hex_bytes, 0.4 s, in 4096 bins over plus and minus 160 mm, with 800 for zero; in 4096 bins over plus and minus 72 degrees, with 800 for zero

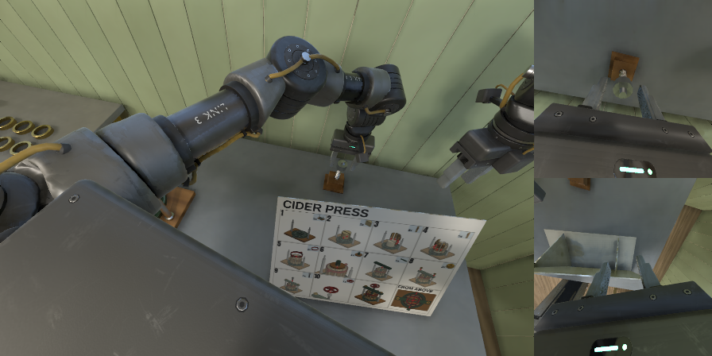R 381 372 256, 1 100 -1, 98 0 18, 46. L 242 569 449, -1 100 0, -96 0 27, 54. Base. Camera 685, 0 82 57, 100 0 0

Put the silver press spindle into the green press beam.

80080080080080080094A80180181E80080080081F800800800
